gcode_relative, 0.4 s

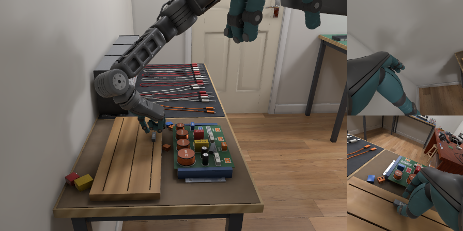R 420 -255 55, -10 -24 -97, -91 42 -1, 12, tips 15 28 124, 16 66 126, 6 44 74, -10 40 66. L 449 243 459, 0 0 -100, -100 0 0, 96, tips 15 12 123, 21 -106 124, 4 -106 125, -13 -107 122. Base. Camera 702 497 514, -38 -81 -45, -90 43 -1

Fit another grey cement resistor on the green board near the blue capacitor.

T1 G91 G1 X-0.4 Y-0.3 Z-1.0 A0.2 B0.0 C0.2 S11.6
